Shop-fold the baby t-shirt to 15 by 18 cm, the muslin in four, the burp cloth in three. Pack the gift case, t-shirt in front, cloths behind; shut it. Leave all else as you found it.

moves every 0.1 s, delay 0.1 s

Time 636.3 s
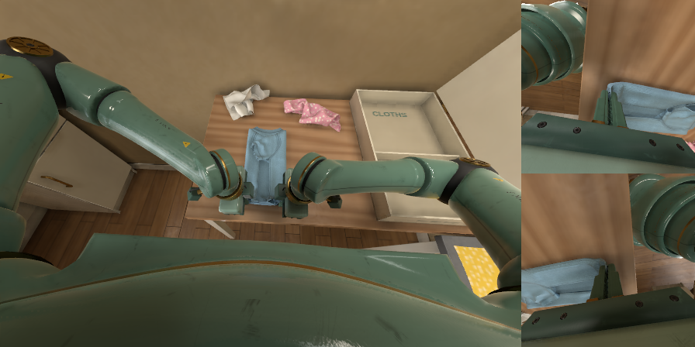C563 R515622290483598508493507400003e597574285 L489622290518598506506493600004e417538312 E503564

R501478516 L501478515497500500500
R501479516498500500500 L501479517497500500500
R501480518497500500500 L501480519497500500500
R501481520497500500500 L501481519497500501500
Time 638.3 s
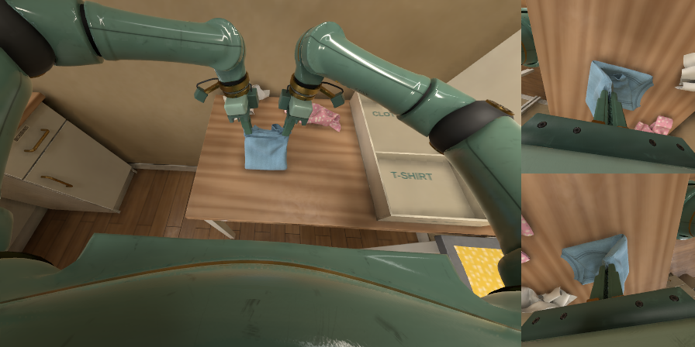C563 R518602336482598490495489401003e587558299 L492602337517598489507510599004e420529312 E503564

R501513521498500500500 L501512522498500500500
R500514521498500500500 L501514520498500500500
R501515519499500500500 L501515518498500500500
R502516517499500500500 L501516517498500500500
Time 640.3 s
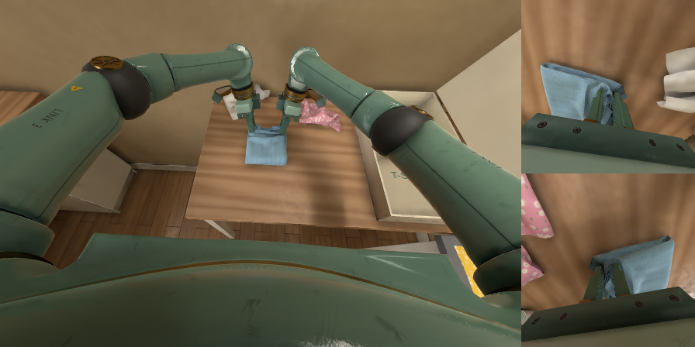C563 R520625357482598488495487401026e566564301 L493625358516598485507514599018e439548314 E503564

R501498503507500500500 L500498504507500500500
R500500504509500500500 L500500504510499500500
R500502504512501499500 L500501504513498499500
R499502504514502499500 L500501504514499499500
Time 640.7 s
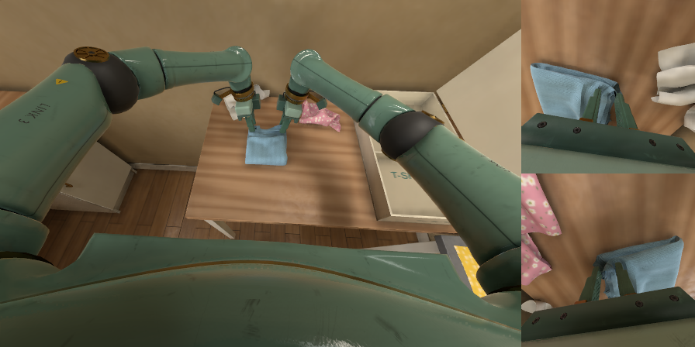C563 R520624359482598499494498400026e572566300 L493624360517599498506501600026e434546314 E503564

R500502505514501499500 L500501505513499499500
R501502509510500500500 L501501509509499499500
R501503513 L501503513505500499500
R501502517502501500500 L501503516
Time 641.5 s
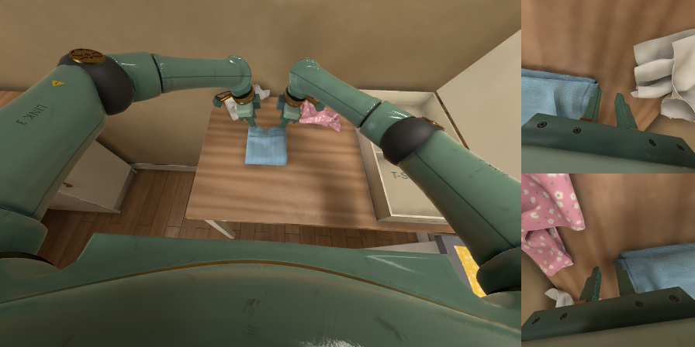C563 R520626369484597517493516402026e571567299 L494627369518597515505484599026e435548314 E503564

R500489505503500500500 L501489505503500500500
R501485502504500500500 L500484502504500500500
R501485501504501500500 L500484501504500500500
R500485501503501499500 L500485501503500499500e493487501
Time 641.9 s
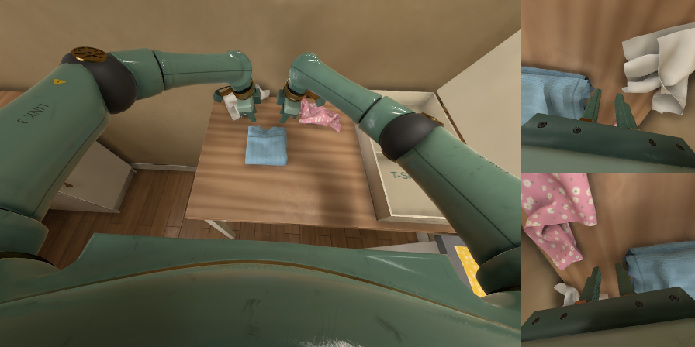C563 R521623372483596521492520402026e571566300 L494623373518596519504480598026e435546314 E503564

R500486502503500499500 L499486502503500499500
R499491501502500500500 L500491501
hold
hold
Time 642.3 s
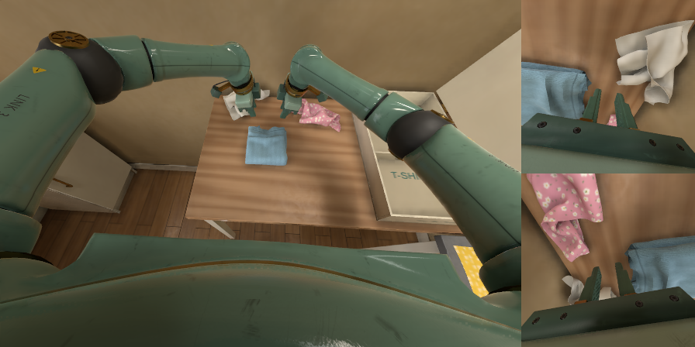C563 R521618372484595525492524403026e573564300 L494618373519595523504475597026e433542314 E503564

hold
R495497482498500498504 L487495496499499502500
R490494464497500496509 L474490492499499504500
R487493455497500495500 L467486491499499504500
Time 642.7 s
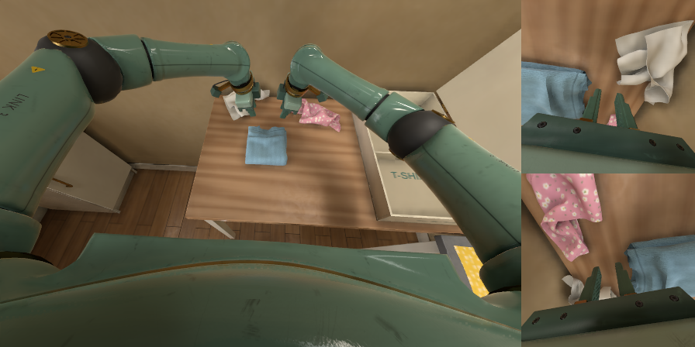C563 R519617368486596524492523403035e575565299 L490617372517596523503476597026e429540314 E503564

R487494455496500495505 L467487491499500504500
R488495455495500496500 L467488491498500504500
R488496456496500496500 L469488491498500504500
R487500460497500496500 L471490491498500505500e482486495
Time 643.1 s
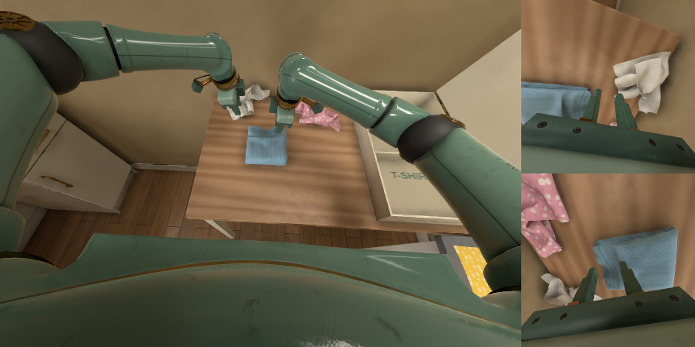C563 R514615350492598520493519402040e579565298 L477612369512597521505478597026e418535312 E503564

R486506464498500496500 L473493492498499505500
R486509468498501496500 L475496493498499504500
R487510468499501496500 L475496493498500504500
R487510468499500497500 L475495493498500504500
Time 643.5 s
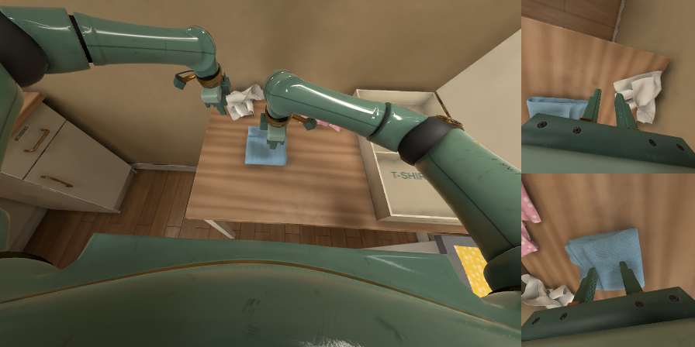C563 R508617336498598518493518402040e577566299 L466609366506598519505480598026e411531310 E503564

R487509469499500497500 L477496493499500504500
R492505481 L486498495499500503500
R497501493500500499500
R500500499 L500499500
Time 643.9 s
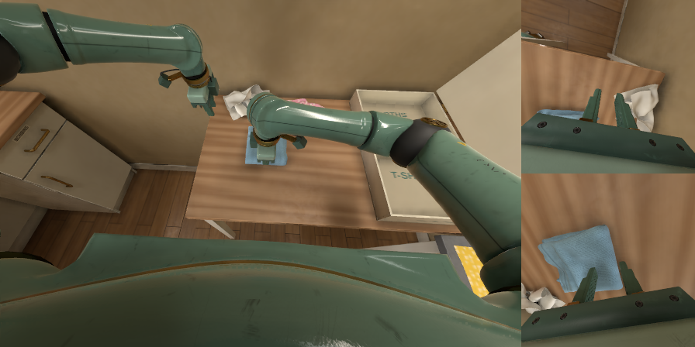C563 R504620326501598518494518402040e574568299 L459608364502598518506482598026e408529308 E503564

hold
hold
hold
hold
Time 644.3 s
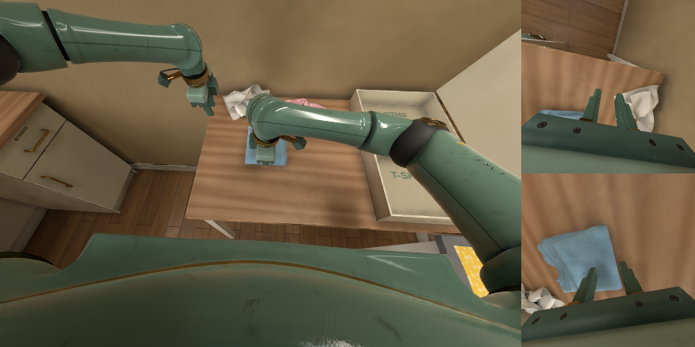C563 R504620326501598518494518402040e574568299 L459608364501598518506482598026e408529308 E503564

L500499499
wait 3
R500514500
R499527501
R499525501
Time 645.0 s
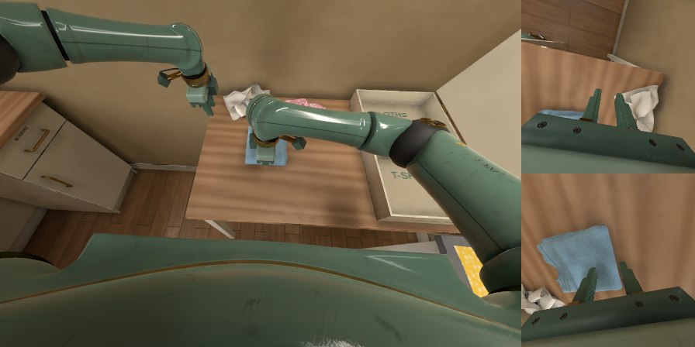C563 R504622326501598518494518402040e574569298 L459608364501598518506482598026e408529308 E503564

R500514500
R501509499
R501508500
R500505500
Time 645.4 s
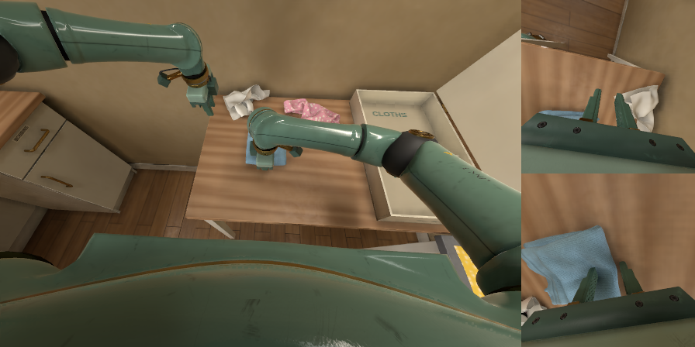C563 R504630326501598518494518402040e573573296 L459608364501598518506482598026e408529308 E503564

hold
hold
R500502501501500500496
R500503501502500500492
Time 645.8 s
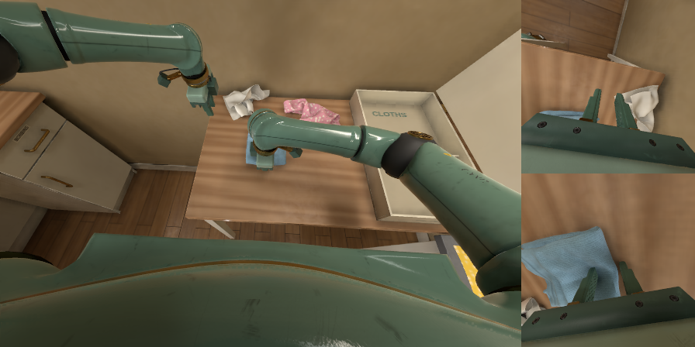C563 R504631327501598518494518402040e573573296 L459608364501598518506482598026e408529308 E503564

R500503502502500500500
R500502501502500500493
R500503502502500500500
R501503502502500500497
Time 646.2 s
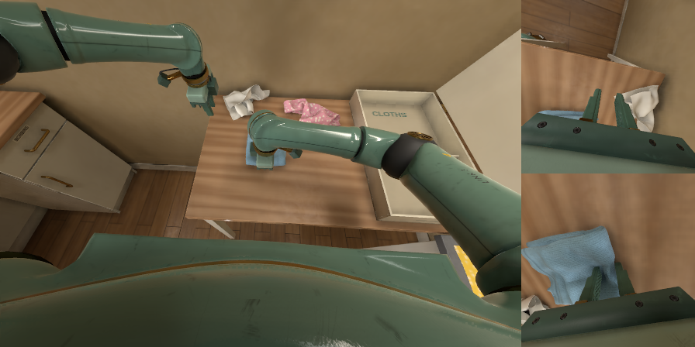C563 R504631328501598521494521402026e573574296 L459608364501598518506482598026e408529308 E503564

R501503502502500500500
R500503501502500500495
R500503502502500499500
R500503502502500499496
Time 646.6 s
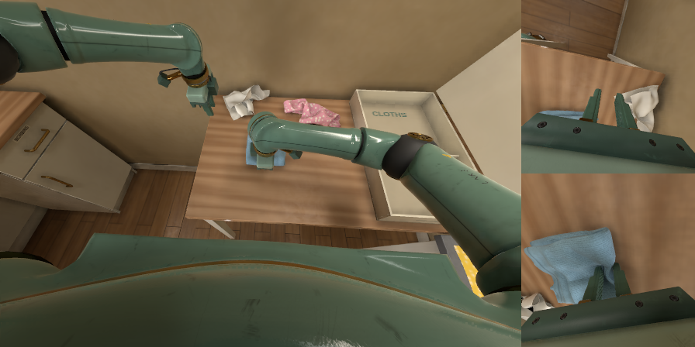C563 R504631329501597525494525403019e573574295 L459608364501598518506482598026e408529308 E503564

R501503502502500500500
R501503501502500500495
R501503502502500500500
R500504502502500500497
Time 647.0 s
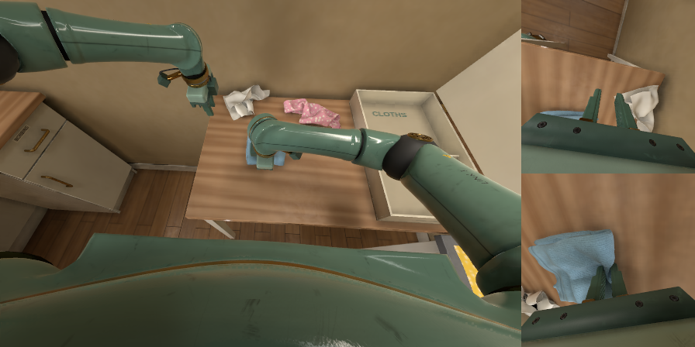C563 R504631330501596528494528404012e573574295 L459608364501598518506482598026e408529308 E503564

R501504502502500500500
R501504502502500499496
R501504502502500499500
R501504503502501500500
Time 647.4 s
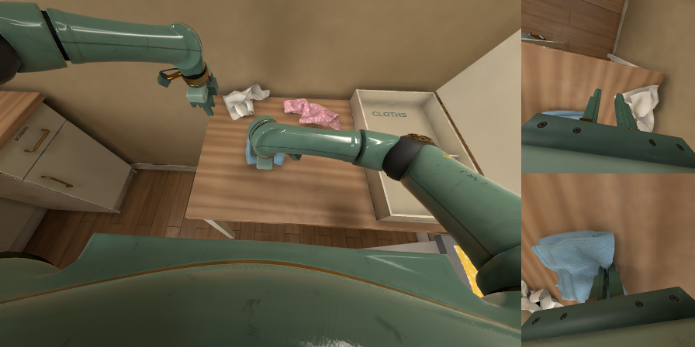C563 R504631330502595532495532405006e573575295 L459608364501598518506482598026e408529308 E503564

R501504503502501500500
R501504502502500499500
R501504502501500499490
R501504501
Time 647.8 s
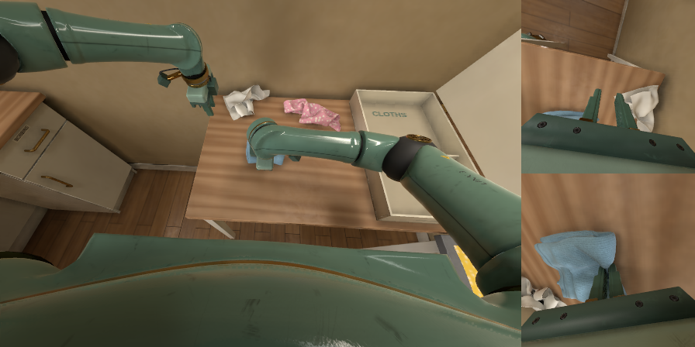C563 R504631331502594535494535406004e573575295 L459608364501598518506482598026e408529308 E503564

hold
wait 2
R501497502
R501489503
R501484504500500500500
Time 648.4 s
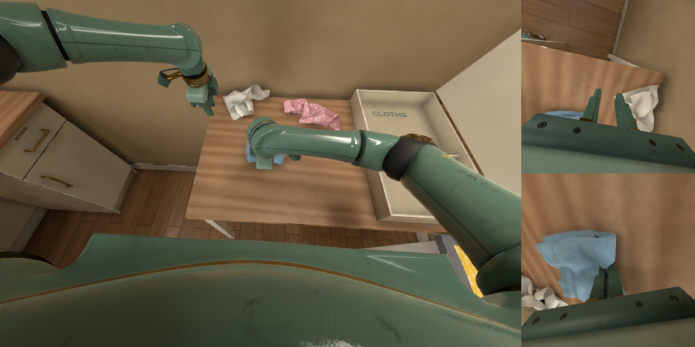C563 R504629332502594534494534406004e574574295 L459608364501598518506482598026e408529308 E503564

R500481504
R500480504
R500481504
R500480506498500500500
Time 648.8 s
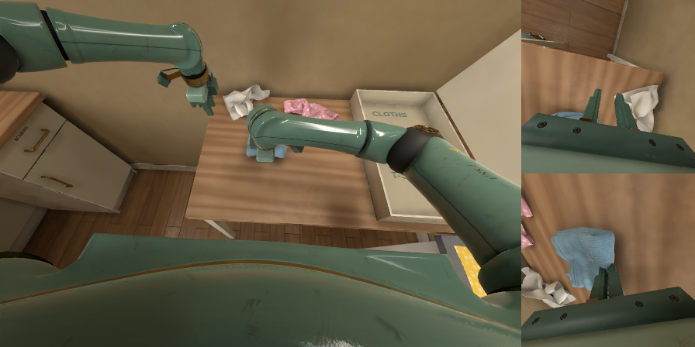C563 R505621333502594534494534406004e574570298 L459608364501598518506482598026e408529308 E503564

R500479508497500500500
R500479509496500500500
R501480509496500500500
R501480510496500500500
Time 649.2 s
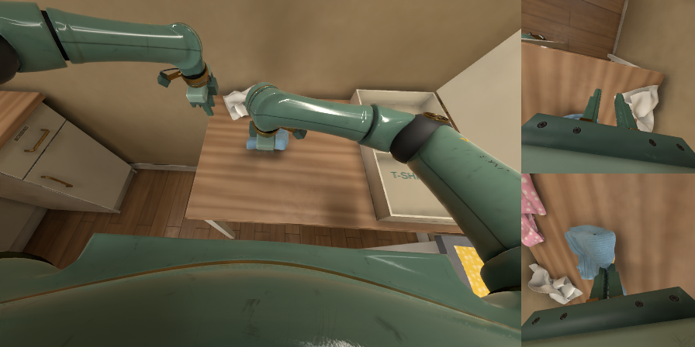C563 R505613337502596529494529405004e573564300 L459608364501598518506482598026e408529308 E503564

R501480510496500500500
R501479510495500501500
R501479510495500501500
R500479510495500500500
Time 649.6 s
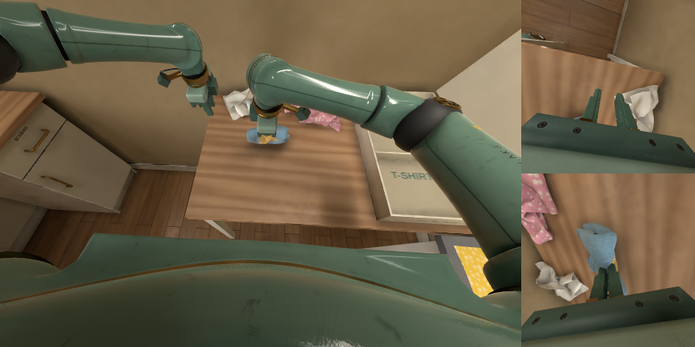C563 R505606341501597524494524403004e572560302 L459608364501598518506482598026e408529308 E503564

R500479510495500500500
R501480509494500500500
R502480509494501500500
R504480505495503501500
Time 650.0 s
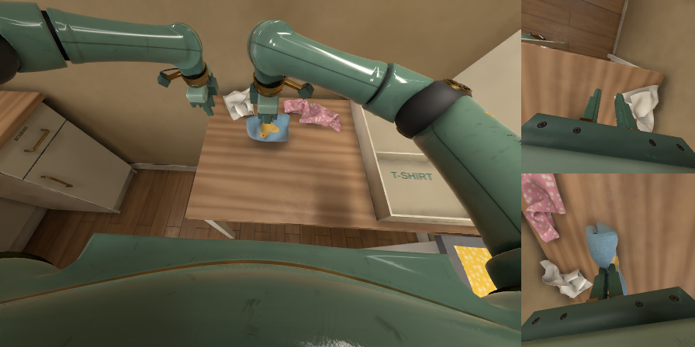C563 R505596345501599515494515401004e569551305 L459608364501598518506482598026e408529308 E503564

R506481500496505501500
R508481497496506501500
R508482496496506500500
R508482497496506500500
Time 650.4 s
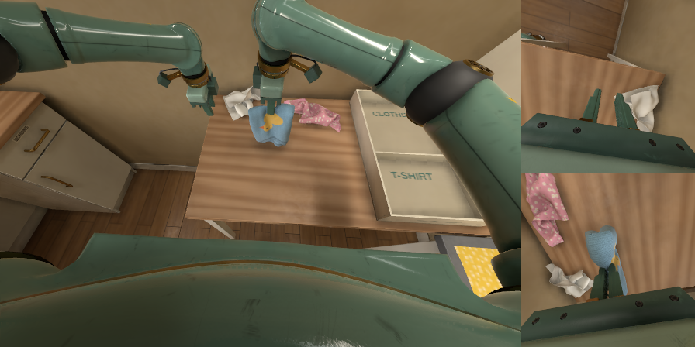C563 R508589345500600509486509401004e571545306 L459608364501598518506482598026e408529308 E503564

R509483497496507501500
R512489493497509501500
R516495489498512500500
R518498487498513500500
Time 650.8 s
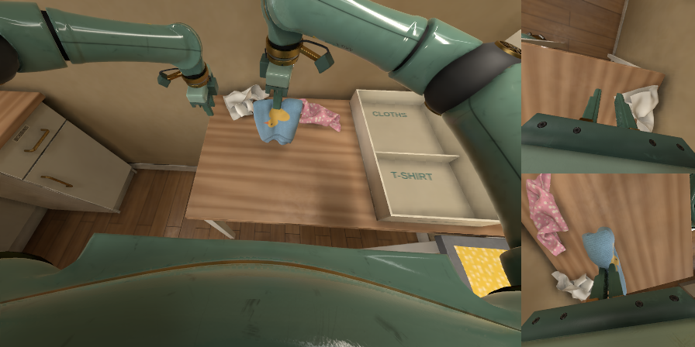C563 R512584343500600506476506403004e574541306 L459608364501598517506482598026e408529308 E503564

R519498487498513500500
R519499487499513500500
R518499487499513501500
R518499487498513501500
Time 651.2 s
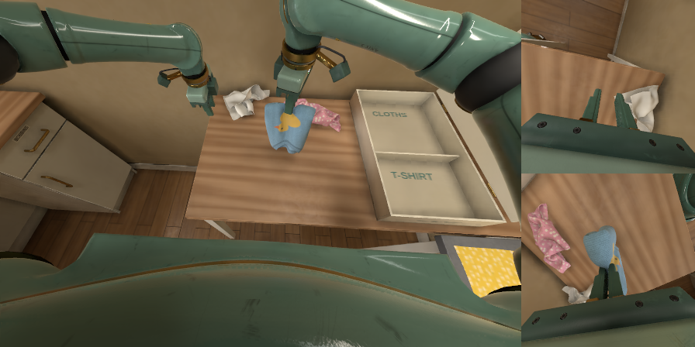C563 R520584338501600504458504409004e583538304 L459608364501598517506482598026e408529308 E503564

R518498487498513500500
R518498487499512500500
R518499487499513500500
R519499487498513500500e519499491
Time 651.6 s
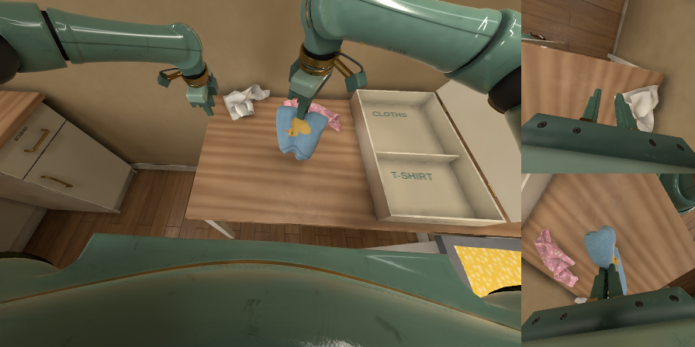C563 R527583333500600503442502418004e591536301 L459608364501598517506482598026e408529308 E503564

R518498487498513500500
R518498488499512500500
R517499488499512500500
R511499492499508500500
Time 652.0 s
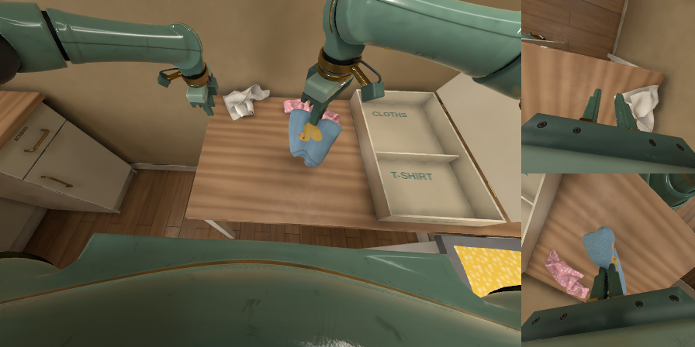C563 R536583327500600501427501432004e601535296 L459608364501598517506482598026e408529308 E503564

hold
hold
hold
hold
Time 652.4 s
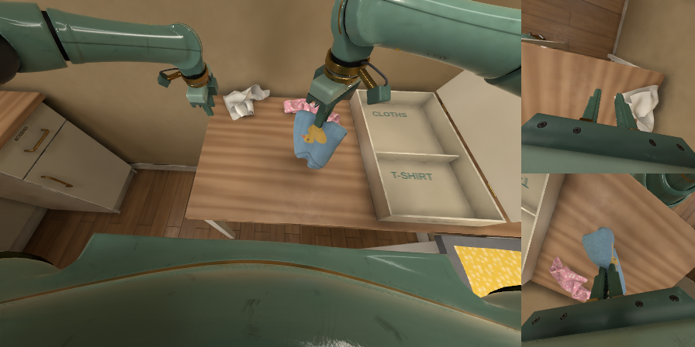C563 R537583326500600500425500434004e602534295 L459608364501598517506482598026e408529308 E503564

hold
hold
hold
hold
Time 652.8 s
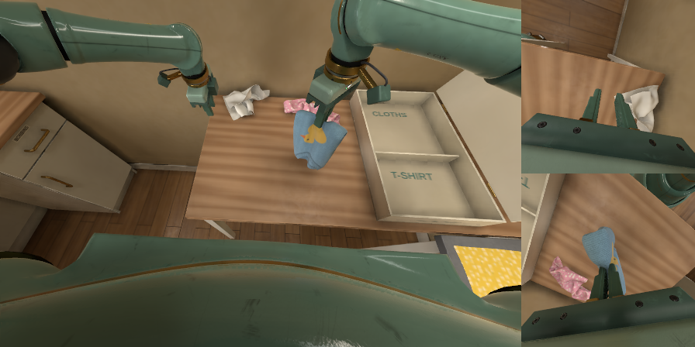C563 R537583326500600500425500434004e602534295 L459608364501598518506482598026e408529308 E503564

hold
hold
hold
hold
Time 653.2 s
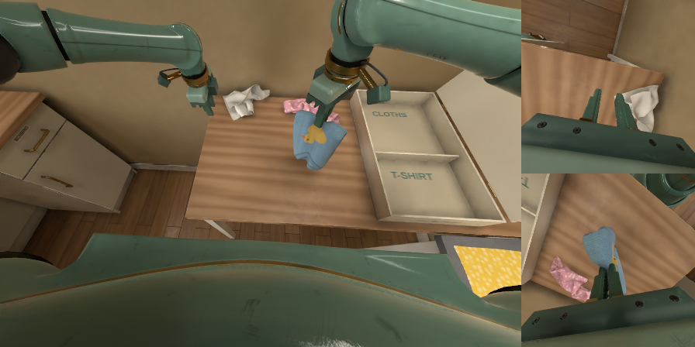C563 R537583326500600500425500434004e602534295 L459608364501598518506482598026e408529308 E503564

hold
hold
hold
hold
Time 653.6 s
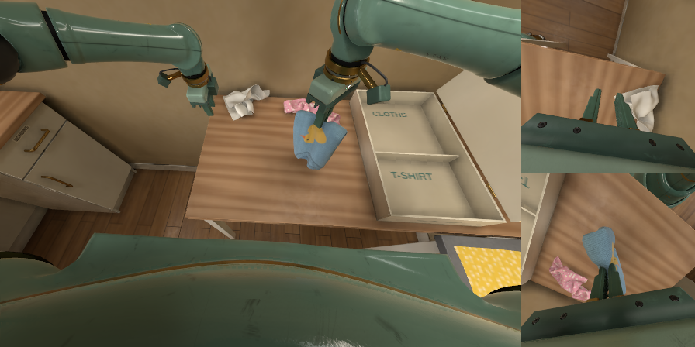C563 R537583326500600500425500434004e602534295 L459608364501598518506482598026e408529308 E503564

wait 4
R501500498500501500500
R506500494500505500500
R512500490500510500500
R515499487500512501500
R515499486500512500500
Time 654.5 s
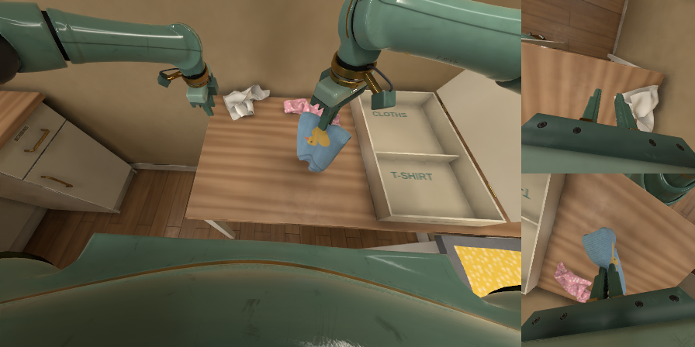C563 R541583323500600500418500442004e607533292 L459608364501598518506482598026e408529308 E503564

R515500486500512500500
R515500487499512500500
R516500487499513500500
R516500486500513500500
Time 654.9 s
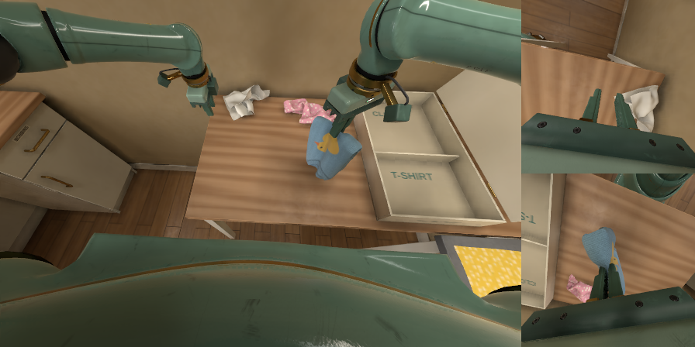C563 R547583318500600500409500457004e613532287 L459608364501598517506482598026e408529308 E503564

R515500486500512500500
R515500487500512500500
R515500487499512499500 L500499500
R515500487499512499500
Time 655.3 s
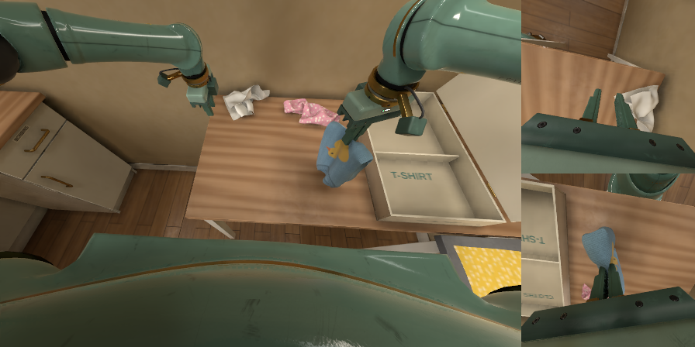C563 R553584313499600501404500472004e618531282 L459608364501598517506482598026e408529308 E503564

R517501489500511500500
R520501492500510501500
R521502493500509501500
R520502493500509501500
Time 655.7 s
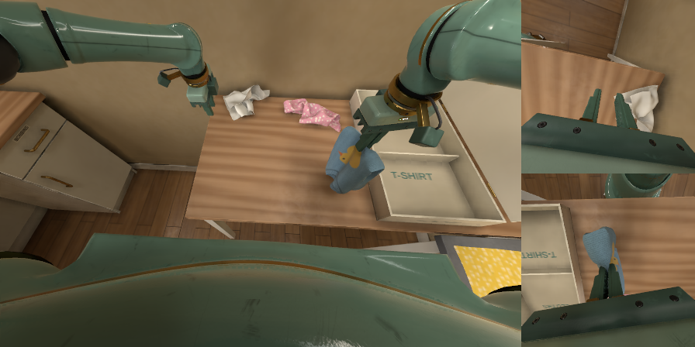C563 R560584309499600500401499487004e624531275 L459608364501598518506482598026e408529308 E503564

R520502493500509501500
R521501493499509501500
R521501493499509501500
R521502494500509501500
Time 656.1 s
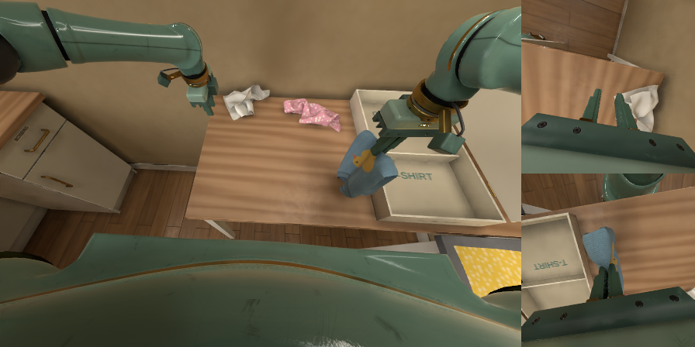C563 R570585306497600500400497501004e630532263 L459608364501598518506482598026e408529308 E503564

R521503495500506502500
R522503497500502502500
R524503498500500502500
R524504498500500502500
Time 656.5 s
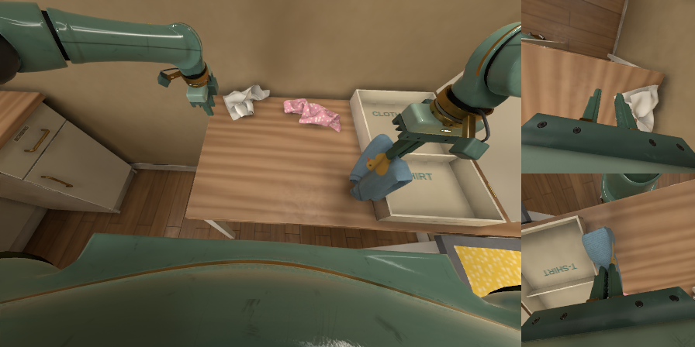C563 R579587304494600500400494506004e634533254 L459608364501598518506482598026e408529308 E503564

R524504498500501503500
R524504498501501503500
R524504499501500503500
R524504498
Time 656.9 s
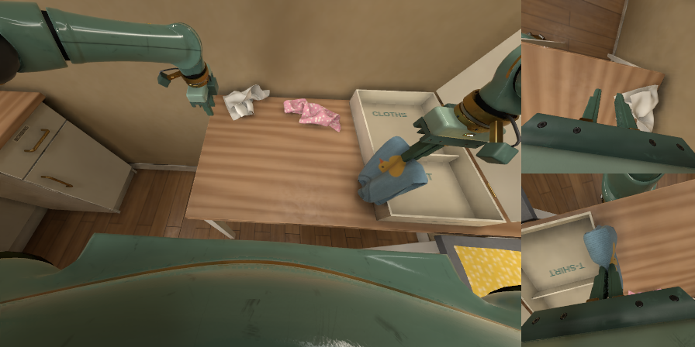C563 R589589304489599501401489506004e637534244 L459608364501598518506482598026e408529308 E503564

R524504498500500502500
R524504498500501503500
R524504498500501503500
R524504498500500503500
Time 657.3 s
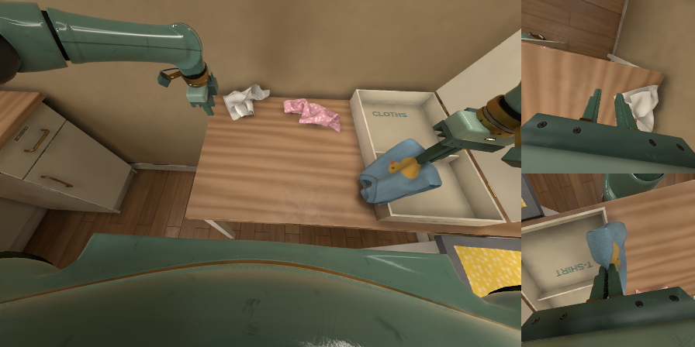C563 R599590303486599501401486506004e638534237 L459608364501598518506482598026e408529308 E503564

R521507499500500503500
R520511499
R519513498501500502500
R520512498501500503500
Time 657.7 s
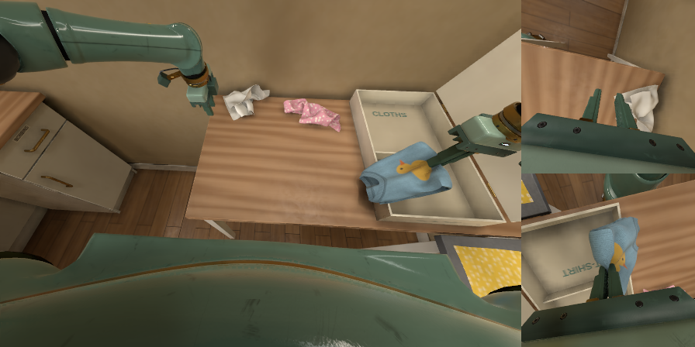C563 R607594303482598501402482506004e638535234 L459608364501598518506482598026e408529308 E503564

R520512498501501503500
R519512499500501503500
R519513498500500503500
R519513498500500503500
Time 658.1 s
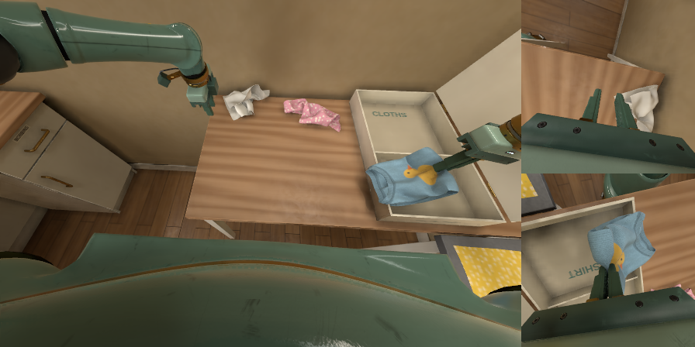C563 R616600302477597501403477506004e638535231 L459608364501598518506482598026e408529308 E503564

R518514498501500503500
R516516499501500503500
R516517499500500503500
R516517498500500503500
